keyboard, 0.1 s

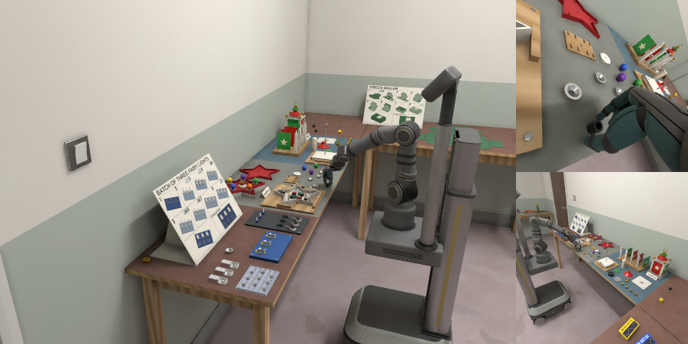R 340 841 1971, 0 100 0, -35 0 94, 16, tips 12 19 105, 13 60 106, 5 37 63. Base. Camera 1640, 0 37 93, 100 1 0

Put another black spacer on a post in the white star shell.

> x10 thumb 0 1 0 index 0 -1 0
